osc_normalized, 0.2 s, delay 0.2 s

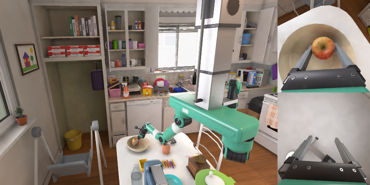R 399 136 1551, 39 32 86, -64 77 0, 80. L -156 703 785, -37 38 -85, 65 76 6, 73. Base. Camera -738 -620 1780, 41 86 -30, 90 -44 -2

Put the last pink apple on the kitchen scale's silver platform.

[0.000, 0.000, 0.000, 0.000, 0.000, 0.000, -1.00, 0.207, 0.009, 0.167, 0.002, -0.001, -0.028, -0.73, 0.000, 0.000, 0.000]
